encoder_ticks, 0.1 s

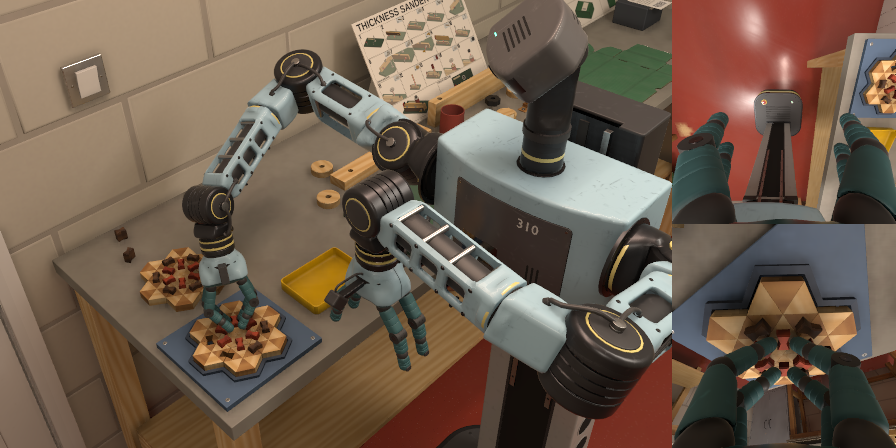R joints 43 102 -62 117 -71 57 39, 370 -381 51, 14 33 -93, -87 50 5, 12, tips 19 -15 130, 19 14 131, -19 11 130, -19 -11 130. L joints 105 9 -80 100 -73 99 4, 345 -51 245, 0 0 -100, 0 -100 0, 112, tips 19 66 131, 19 -66 131, -19 -66 131, -19 66 131. Torso joints 683. Base. Camera 880 444 1001, -54 -58 -61, -71 70 -3
2536,3211,1340,3378,1239,2696,2487,12,19,-15,130,19,14,131,-19,11,130,-19,-11,130,3243,2148,1140,3181,1217,3180,2088,112,19,66,131,19,-66,131,-19,-66,131,-19,66,131,683,0,0,2048

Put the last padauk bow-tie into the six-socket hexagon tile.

2539,3215,1344,3381,1243,2702,2487,14,19,-15,131,19,14,131,-19,12,130,-19,-12,130,3243,2148,1140,3181,1217,3180,2088,112,19,66,131,19,-66,131,-19,-66,131,-19,66,131,683,0,0,2048
